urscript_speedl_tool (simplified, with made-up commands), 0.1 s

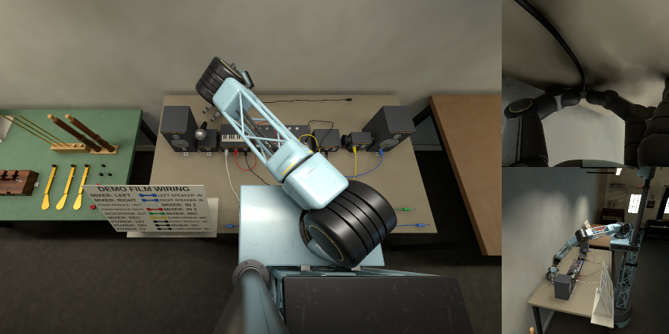R -183 1098 837, -54 82 21, -49 -10 -87, 6, tips 0 -19 156, 30 123 158, 0 10 158, -30 118 163. Base. Head 0 69. Camera 1105, 0 93 36, 100 0 0

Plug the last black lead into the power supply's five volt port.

speedl(in_tool([-0.008, 0.001, -0.009, 0.00, 0.00, 0.00]), a=5)
rq_move(255)
set_thumb([0.000, 0.000, 0.000])
set_index([0.000, -0.012, 0.006])
set_middle([0.000, -0.010, 0.000])
set_ring([0.000, -0.023, 0.017])
set_base([0.000, 0.000, 0.00])
set_head([0.00, 0.00])
